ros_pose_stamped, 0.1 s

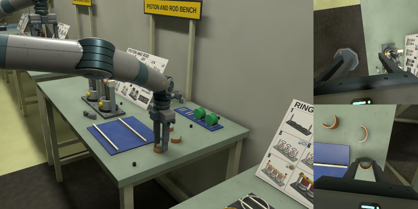R 732 -368 26, 0 0 -100, -7 -100 0, 51. L 501 379 329, 0 0 -100, 100 3 0, 100. Base. Camera 170 -1161 604, 52 76 -38, 83 -56 1
right_pose: {position: {x: 0.7316, y: -0.3678, z: 0.0261}, orientation: {x: -0.999, y: 0.033, z: 0.001, w: 0.002}}
right_gripper: {position: 0.0508}
left_pose: {position: {x: 0.5008, y: 0.3790, z: 0.3288}, orientation: {x: 0.697, y: 0.717, z: -0.001, w: 0.000}}
left_gripper: {position: 0.0997}
base: {forward: 0.0000, left: 0.0000, turn_left: 0.000}

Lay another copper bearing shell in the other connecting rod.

right_pose: {position: {x: 0.7315, y: -0.3678, z: 0.0361}, orientation: {x: -0.999, y: 0.033, z: 0.002, w: 0.002}}
right_gripper: {position: 0.0409}
left_pose: {position: {x: 0.5010, y: 0.3789, z: 0.3287}, orientation: {x: 0.697, y: 0.717, z: -0.002, w: 0.000}}
base: {forward: -0.0002, left: 0.0000, turn_left: 0.000}
